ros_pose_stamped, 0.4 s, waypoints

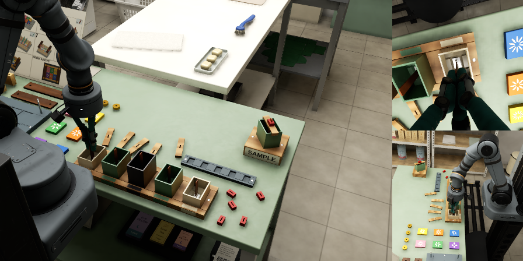R 343 94 74, 0 0 -100, -51 86 0, 3. Base. Camera -326 -527 847, 71 31 -63, 42 -91 3
pose: {position: {x: 0.3428, y: 0.0939, z: 0.0743}, orientation: {x: -0.265, y: 0.964, z: 0.002, w: 0.001}}
gripper: {position: 0.0026}
base: {forward: 0.0000, left: 0.0000, turn_left: 0.000}

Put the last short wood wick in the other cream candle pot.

pose: {position: {x: 0.3428, y: 0.0940, z: 0.0706}, orientation: {x: -0.265, y: 0.964, z: 0.001, w: 0.002}}
gripper: {position: 0.0000}
